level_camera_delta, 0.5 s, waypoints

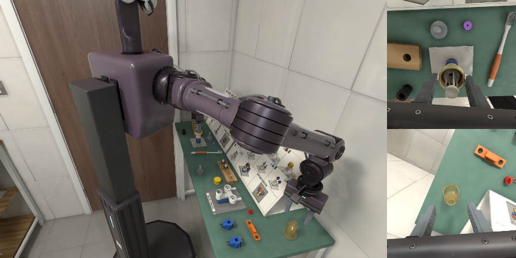R 355 582 441, 0 100 1, -70 -1 72, 54. L 32 599 1069, 0 100 0, 10 0 -100, 47. Base. Camera 701, 0 49 87, 100 0 0

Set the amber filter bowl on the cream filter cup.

R501546501499500500500 L470443499500500500500 B500500500
